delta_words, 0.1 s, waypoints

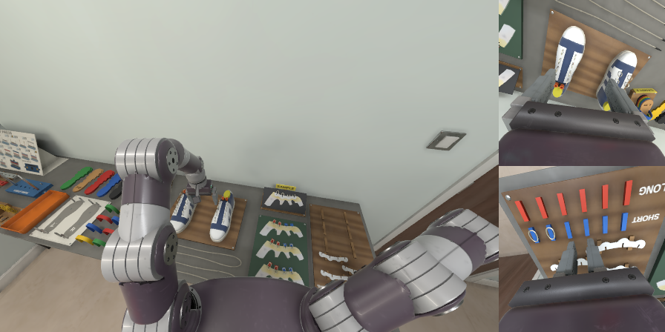R 455 837 154, -1 100 0, -99 -1 16, 22. L -204 635 435, 0 100 0, -100 0 2, 94. Base. Camera 886, 0 69 72, 100 0 0

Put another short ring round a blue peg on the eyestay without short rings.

R right 50 down 18 near 34 tipaway 0 L right 0 tipaway 0 B500500500
